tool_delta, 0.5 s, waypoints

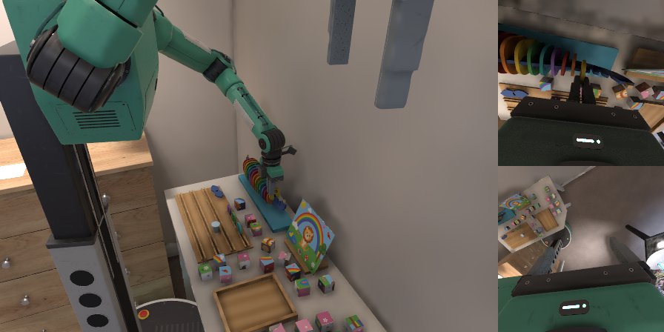R 96 89 308, 0 100 0, 11 0 -99, 110. L 68 763 1085, 0 100 0, 35 0 -94, 5. Base. Camera 889, -1 52 86, 100 2 0

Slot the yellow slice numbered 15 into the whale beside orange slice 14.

R500500500500500500500 L499500507500500501495 B500500500
